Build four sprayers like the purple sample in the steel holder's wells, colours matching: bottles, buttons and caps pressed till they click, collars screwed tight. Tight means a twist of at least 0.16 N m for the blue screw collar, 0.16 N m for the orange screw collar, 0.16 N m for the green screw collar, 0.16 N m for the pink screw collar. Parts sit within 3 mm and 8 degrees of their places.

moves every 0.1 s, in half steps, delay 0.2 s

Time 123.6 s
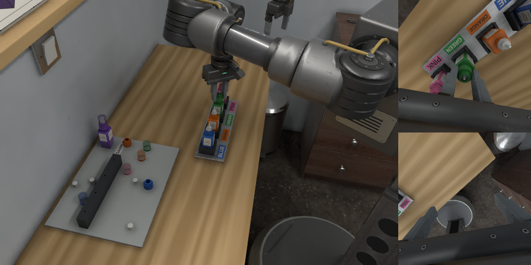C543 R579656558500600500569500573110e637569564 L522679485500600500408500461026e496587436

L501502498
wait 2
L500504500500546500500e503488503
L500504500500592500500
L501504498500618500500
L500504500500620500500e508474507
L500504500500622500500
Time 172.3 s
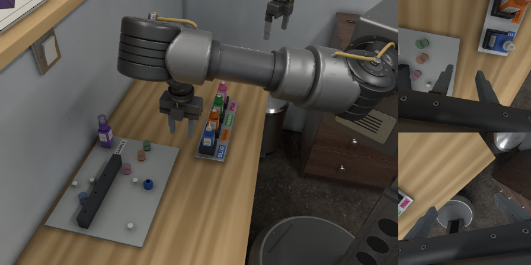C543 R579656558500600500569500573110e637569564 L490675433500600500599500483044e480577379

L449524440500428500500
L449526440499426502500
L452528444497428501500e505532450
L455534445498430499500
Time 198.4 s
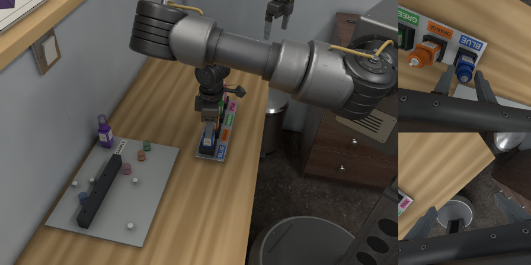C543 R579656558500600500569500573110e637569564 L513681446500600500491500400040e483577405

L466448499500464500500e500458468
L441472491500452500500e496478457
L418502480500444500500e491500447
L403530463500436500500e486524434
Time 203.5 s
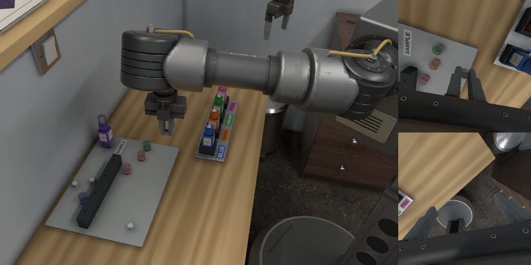C543 R579655558500600500569500573110e637569564 L483679445500600500599500485013e480583388

L577466604
L577466604
L577468602e547464607
L577468602e559456610
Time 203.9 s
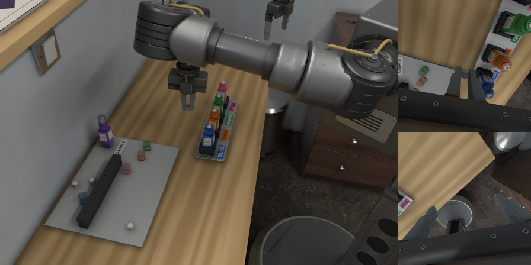C543 R579656558500600500569500573110e637569564 L500671468500600500599500485013e486579414

L575466603
L574468601
L568476592
L561488583
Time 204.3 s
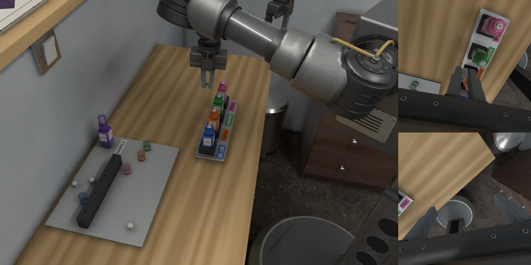C543 R579656558500600500569500572110e637569564 L516664489500600500599500485013e498572435

L549504565
L536514549
L519520527
L508518512
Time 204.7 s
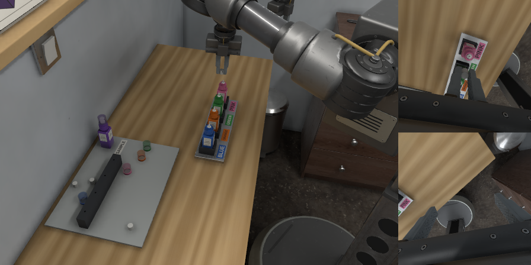C543 R579656558500600500569500573110e637569564 L525664502500600500599500485013e507572446

L501512503
hold
hold
hold
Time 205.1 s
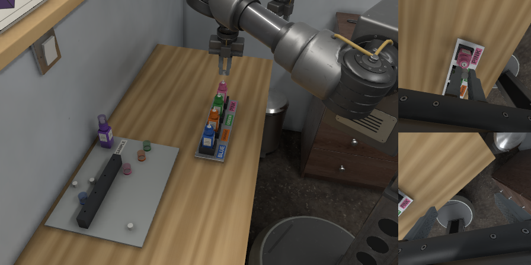C543 R579656558500600500569500573110e637569564 L527667505500600500599500485013e510575450

L500514500
L498528499
L498532499
L498526499
L500522500
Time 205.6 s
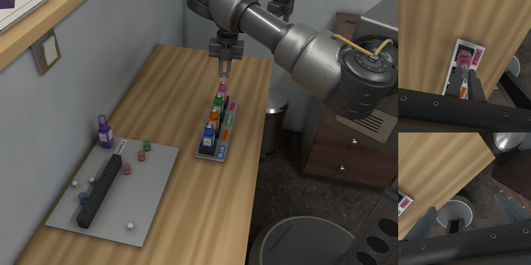C543 R579656558500600500569500573110e637569564 L527670505500600500599500485013e510577451

L502518501
L502510501
L500504500
hold
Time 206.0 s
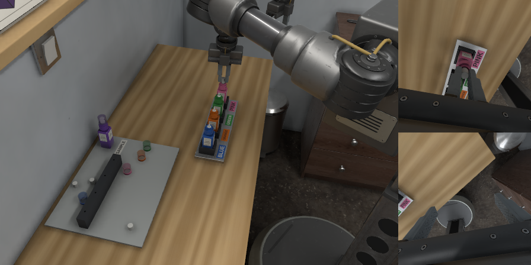C543 R579656558500600500569500573110e637569564 L527674505500600500599500485013e510580451

hold
L500510500
L500518500
L500524500
L500530500
hold
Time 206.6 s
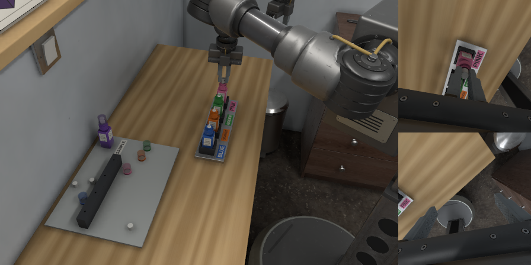C543 R579655557500600500569500573110e637569564 L527675505500600500599500485013e510581451

L500526500
L500514500
L500500500
L500498500
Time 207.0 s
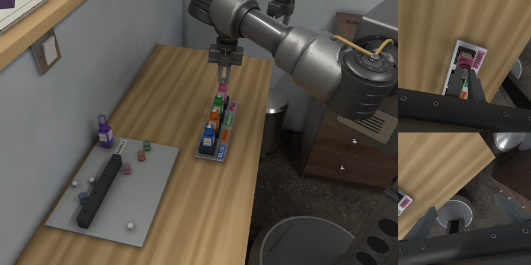C543 R579655557500600500569500573110e637569564 L527675505500600501599501485013e510581451

L500496500
hold
hold
hold
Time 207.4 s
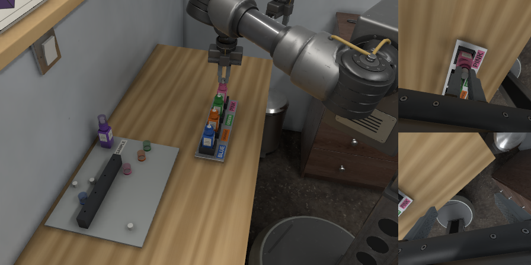C543 R579656558500600500569500573110e637569564 L527675505500600500599500485013e510581451

L500500500
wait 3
L500500500500500500516
hold
hold
